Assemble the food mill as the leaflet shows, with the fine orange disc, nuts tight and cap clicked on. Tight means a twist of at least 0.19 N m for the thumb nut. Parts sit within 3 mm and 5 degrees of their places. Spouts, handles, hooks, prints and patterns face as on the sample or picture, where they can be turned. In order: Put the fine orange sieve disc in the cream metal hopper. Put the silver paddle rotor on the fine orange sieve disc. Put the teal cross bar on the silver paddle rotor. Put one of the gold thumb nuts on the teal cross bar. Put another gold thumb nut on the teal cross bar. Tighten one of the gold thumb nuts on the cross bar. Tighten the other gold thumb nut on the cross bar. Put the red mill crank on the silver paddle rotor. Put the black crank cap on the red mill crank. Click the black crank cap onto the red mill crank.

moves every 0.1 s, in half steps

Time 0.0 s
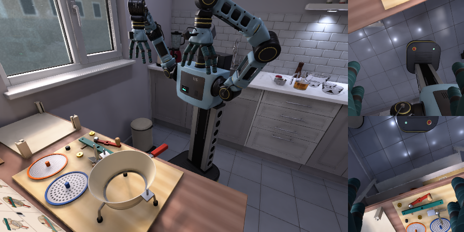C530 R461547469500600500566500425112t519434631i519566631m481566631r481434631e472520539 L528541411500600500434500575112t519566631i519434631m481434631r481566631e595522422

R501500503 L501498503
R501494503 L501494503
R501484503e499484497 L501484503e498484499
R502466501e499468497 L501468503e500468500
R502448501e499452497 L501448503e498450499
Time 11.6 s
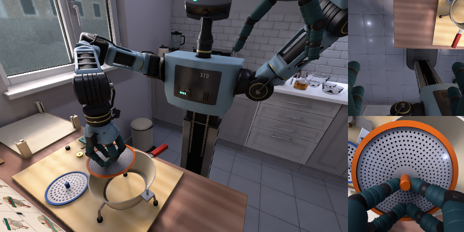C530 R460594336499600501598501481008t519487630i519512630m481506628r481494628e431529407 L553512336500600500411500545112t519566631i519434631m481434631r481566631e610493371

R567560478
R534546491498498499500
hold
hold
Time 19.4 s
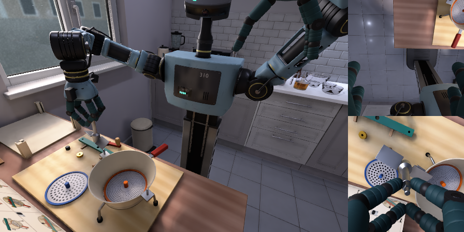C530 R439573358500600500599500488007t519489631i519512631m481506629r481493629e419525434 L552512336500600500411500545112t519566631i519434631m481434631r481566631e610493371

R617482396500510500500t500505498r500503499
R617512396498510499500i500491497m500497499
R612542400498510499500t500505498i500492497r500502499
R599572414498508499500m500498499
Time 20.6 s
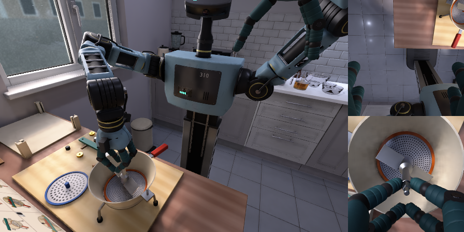C530 R466594333500600501598500480007t519489631i519512631m481505629r481493629e436528403 L553512336500600500411500545112t519566631i519434631m481434631r481566631e610493371

Rt500506498i500490496m500496498r500504498
Ri500491496m500497498r500503499
R501502503500498500500t500504498i500493497m500498499r500502499
R501508503500492500500i500494498m500499500r500501500
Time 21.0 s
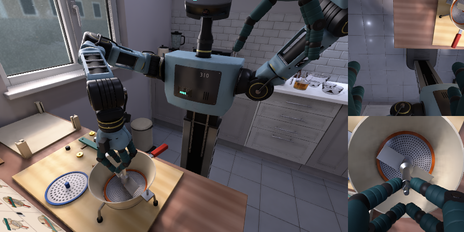C530 R466595333500600500598500481008t519489631i519513631m481506629r481493629e435528403 L553512336500600500411500545112t519566631i519434631m481434631r481566631e610493371

R501514503500490500500t500503499m500499500
R501520503t500504498i500493497m500498499
R501522503i500492497r500502499
R501524503
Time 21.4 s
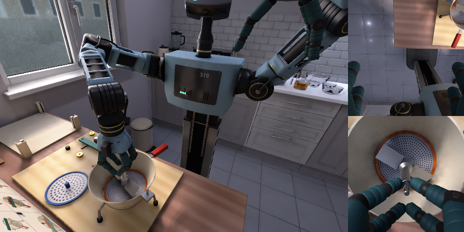C530 R466598333500600501599500485008t519489630i519512631m481506629r481492629e435529402 L553512336500600500411500545112t519566631i519434631m481434631r481566631e610493371

R499522502t500505499i500491497m500497499r500503499
R499522502t500507498i500489496m500494498r500505498
R499518502t500508497i500488495m500494497r500506497
Rt500506498i500490496m500495498r500505498
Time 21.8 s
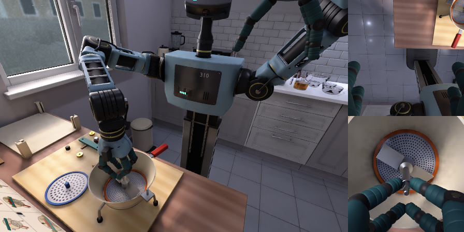C530 R466601333500600501599500485007t519489631i519512631m481505629r481493629e435531402 L553512336500600500411500545112t519566631i519434631m481434631r481566631e610493371

Rt500505498i500492497m500498499r500502499
Rt500504499i500494498m500499500r500501500
Rt500503499m500500499r500501500
Ri500495498m500501500r500499500
Rt500502499i500496498r500499500
R501502503t500501499i500498499
R501504503t500501500i500499500m500499500r500501500
Rt500498500i500502500m500502500r500499500
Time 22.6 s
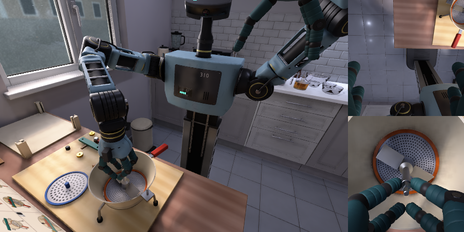C530 R466602333500600501599500485009t519488631i519513631m481507629r481491629e435531401 L553512336500600500411500545112t519566631i519434631m481434631r481566631e610493371

R499500502t500496500i500504500m500504500r500496500
R500488500t500492500i500508500m500510501r500492501
R500466500i500506500m500510501r500491501
R500446504t500496500i500503500m500508501r500493501
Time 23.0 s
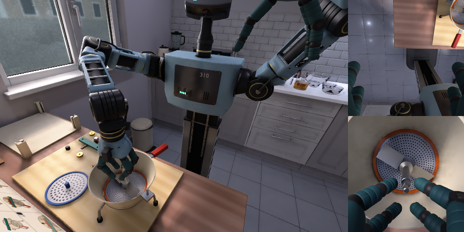C530 R466601333500600501599500485022t519481631i519519631m481515630r481485630e435531402 L553512336500600500411500545112t519566631i519434631m481434631r481566631e610493371

R498434508500498500500t500499500
R485438524500490500500t500494500i500506500m500509501r500491501
R466452548500476500500
R444476579500460500500
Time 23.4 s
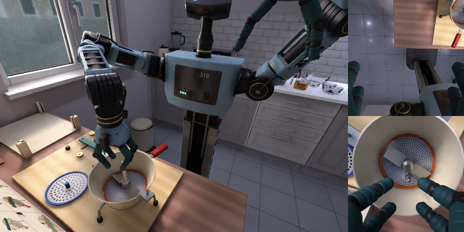C530 R465591336500600500599500489031t519476631i519523631m481523631r481477631e433527405 L553512336500600500411500545112t519566631i519434631m481434631r481566631e610493371

R423500606500446500500m500503500r500497500
R409522624500438500500
R404538633500432500500
R404548635500430500500e431542638
